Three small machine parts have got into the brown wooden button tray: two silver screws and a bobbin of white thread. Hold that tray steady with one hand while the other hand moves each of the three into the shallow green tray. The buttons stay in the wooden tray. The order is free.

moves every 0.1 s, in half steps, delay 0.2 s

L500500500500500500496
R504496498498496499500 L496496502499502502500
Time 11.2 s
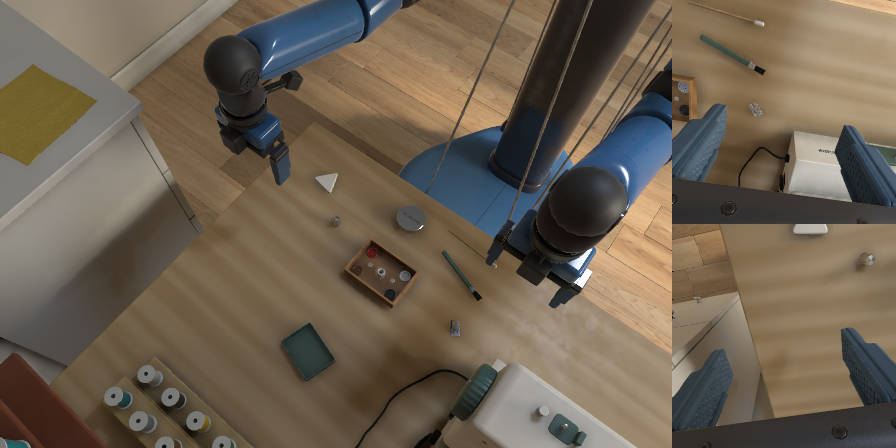C563 R468691377500600500577500436094e527643430 L569685320500600500577500436094e623652373

R509492493495490497500 L488490505497506505486
R519484488491480495500 L472482511494510510500
R528476480486468492500 L457472518489516514487
R537470473481460489500 L446462524487522518500
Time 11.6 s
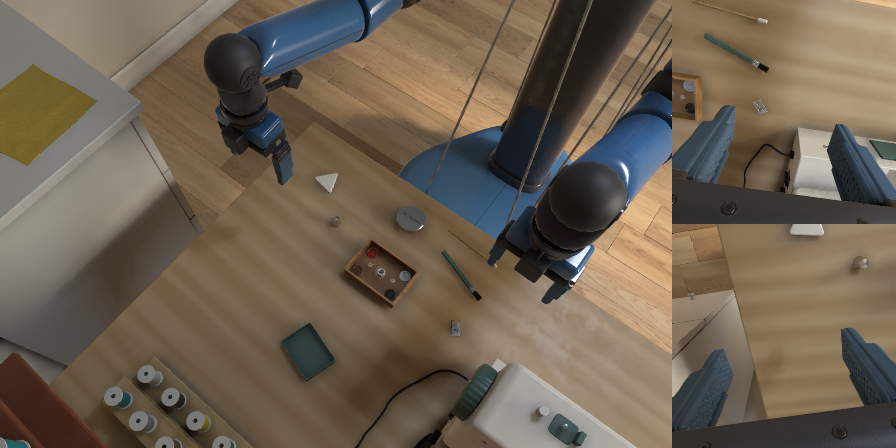C563 R470690376502600498580497440094e527644430 L567684320497600498575501434080e623652373

R540468472478456489500 L441458528485524521488
R542466472477454491500 L440458530485526521500
R541466471477452491500 L440456530485526521488
R541464471476452493500 L439454532487524522500
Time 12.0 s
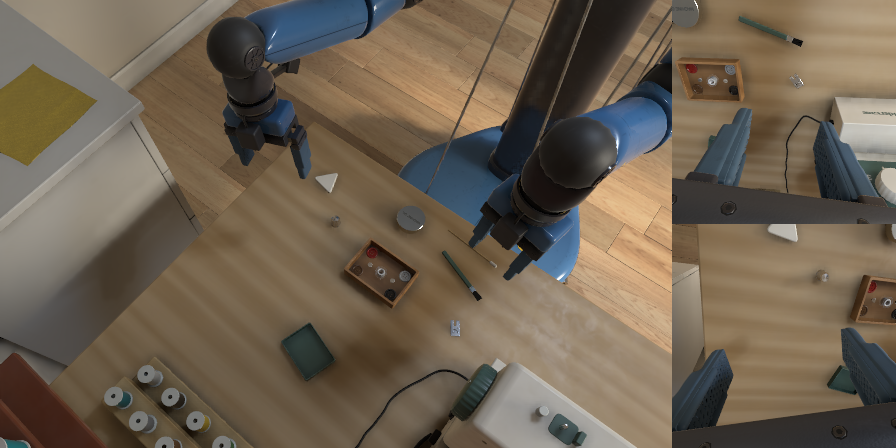C563 R477684370511598485594485469094e528644431 L555676326482598490563503422055e622652376

R541464471474454494500 L440454534487524522488
R542466472473454495500 L442454535486524524500
R541464471472454497500 L444452536486524524500
R542464472472454497500 L449456535488522521500
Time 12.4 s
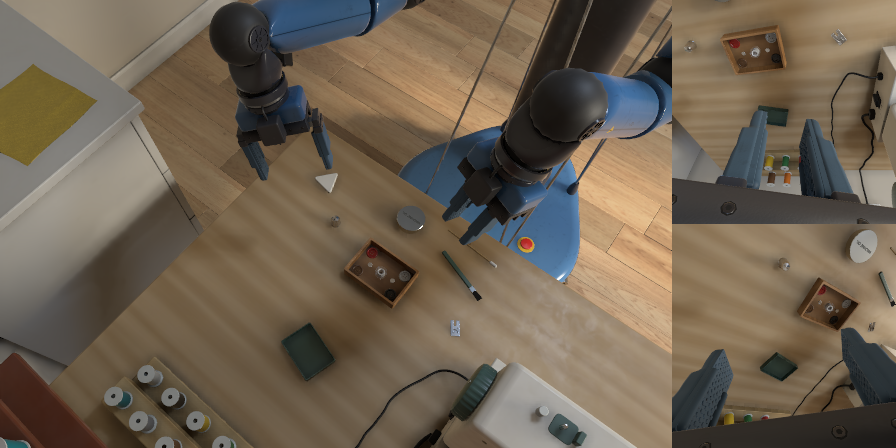C563 R487676363523593473597478508094e528645431 L541666333464592484546503411031e621653378

R540462472470454499500 L457460530490518517500
R540464472469452501500 L467470520492514514500
R541464473468454499500 L478482513494510510500
R539466474469458501500 L490490508
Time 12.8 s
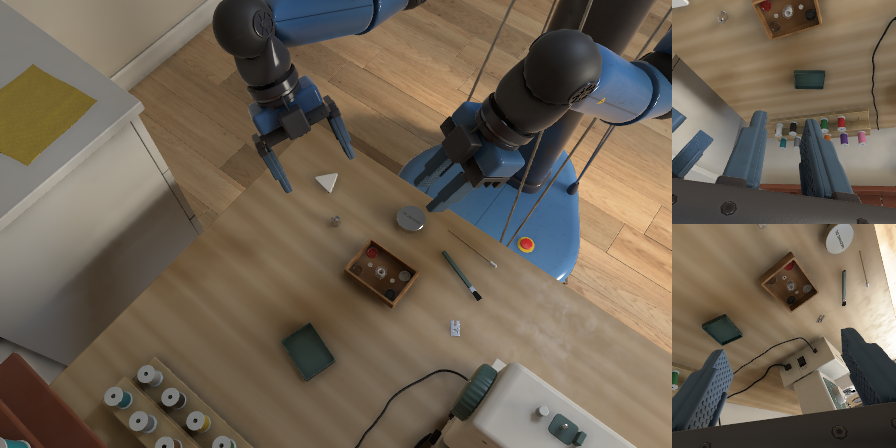C563 R495668357536586464587483546094e529645431 L531657340449584483532500405031e620653380

R534470478474464501500 L498496503
R525478485481474500500
R515486490487484502500
R508492495493492500500
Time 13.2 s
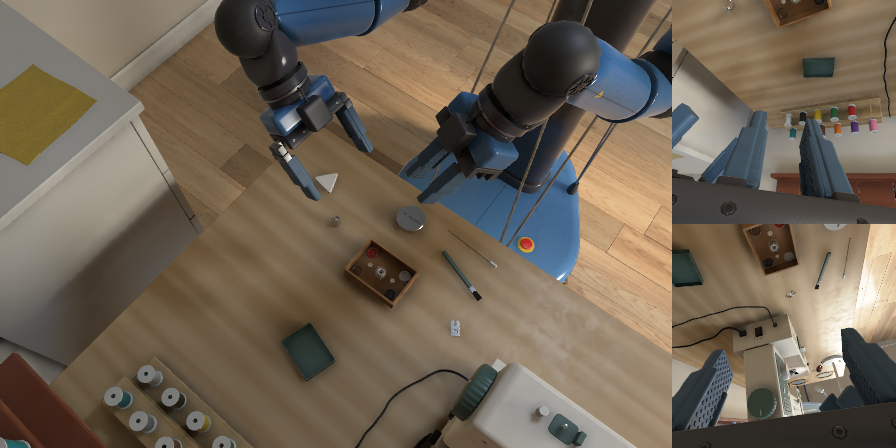C563 R503661352547578459569496572094e529644429 L529655342445582483529500404031e619653381

hold
hold
hold
R500506500e500506500 L500506500e500506500
R500516500e500516500 L500516500e500516500
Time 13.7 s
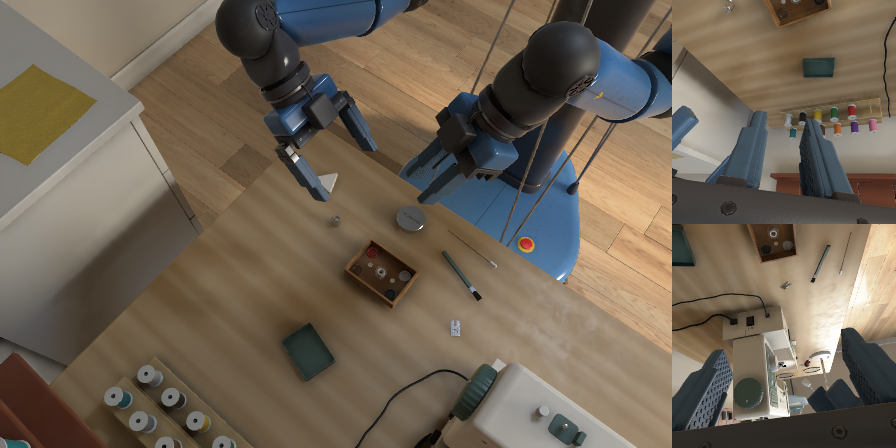C563 R505660351549577458565500576094e529644429 L529655341445582483529500404031e619653381

R500528500e500528500 L500526500e500528500
R500536500e500536500 L500536500e500538500
R500544500e502542501 L500544500e503542502
R500552500e502542504 L500552500e507544504
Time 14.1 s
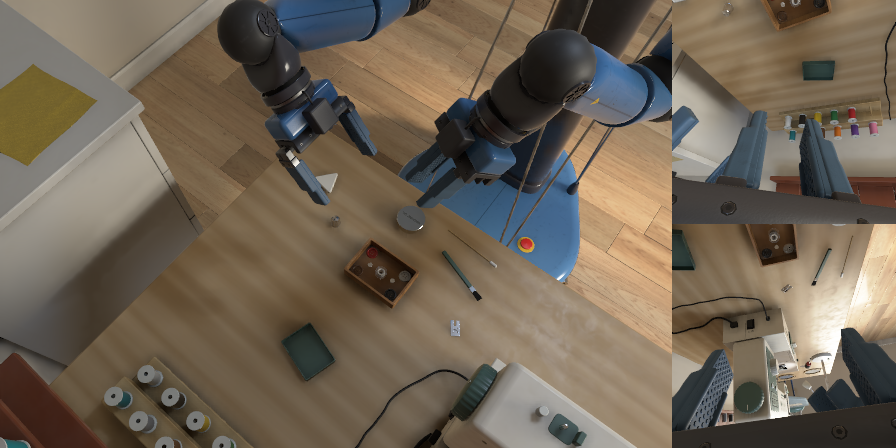C563 R505663351549577458565500576094e529647429 L529658341445582483529500404031e619656381

R500548500e502542501 L502546501e505542503
R500540500e500540500 L502540501e500540500
R500538500e500540500 L500538500e500540500
R501540503e500540500 L500540500e500540500
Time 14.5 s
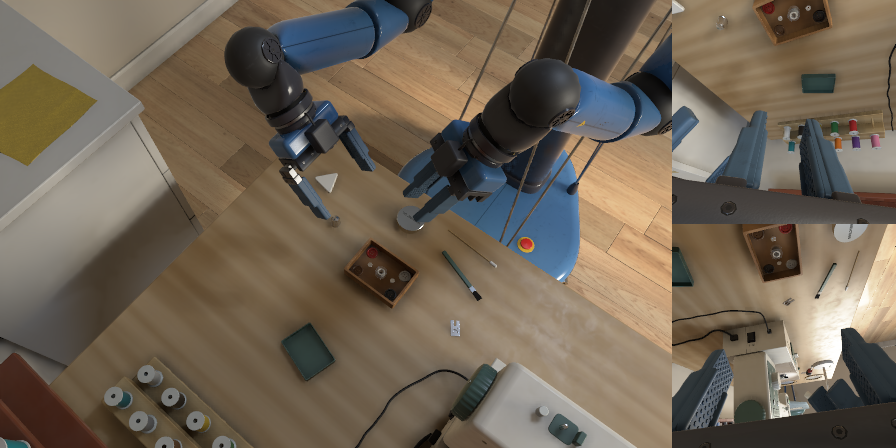C563 R505674351549577458565500576094e529656429 L529669341445582483529500404031e620665381

R501538503e500540500 L500538500e500540500
R500538500e500540500 L500538500e500540500
R500538500e500540500 L500536500e498540499
R500540500e500540500 L500540500e500540500
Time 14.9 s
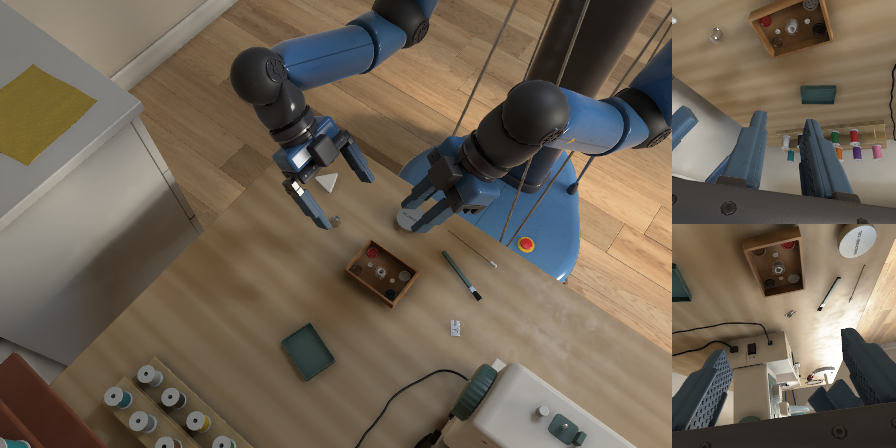C563 R505683351549577458565500576094e529665429 L529678341445582483529500404031e620674381

R500538500e500540500 L500538500e500540500
R500538500e500540500 L500538500e500540500
R500538500e500540500 L500538500e500540500
R500540500e500540500 L502540501e500540500
